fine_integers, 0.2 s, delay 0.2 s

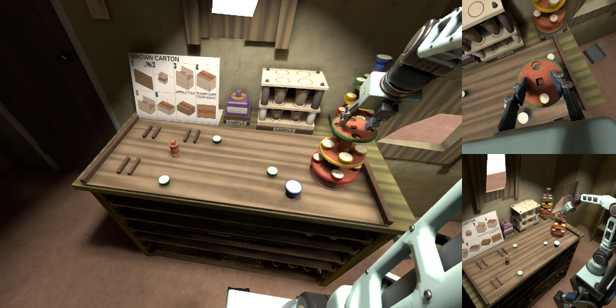R 526 -152 255, 50 -8 -86, -14 -99 1, 58. Base. Head 8 45. Camera 1 146 606, 70 10 -71, 14 -99 0
52578,-15232,25550,29826,-2058,8026,5826,0,0,0,1364,7862

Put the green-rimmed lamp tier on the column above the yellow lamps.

52508,-15196,24591,29823,-2063,8034,4741,0,2,0,1375,7877
